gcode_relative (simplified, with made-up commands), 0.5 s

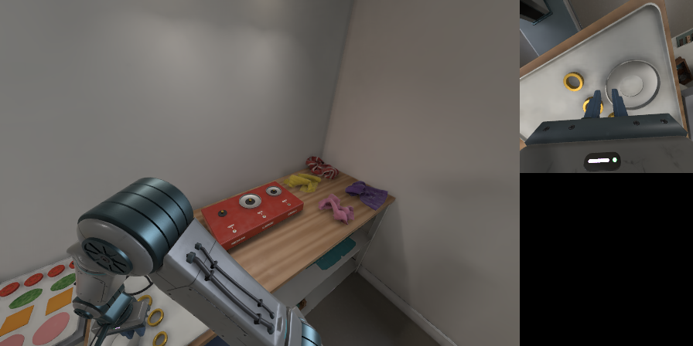R 359 319 42, 0 0 -100, 32 95 0, 20. Base. Camera 1 105 710, 74 -44 -51, -51 -86 0

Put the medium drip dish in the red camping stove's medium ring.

G91 G1 X0.1 Y-0.2 Z-19.3
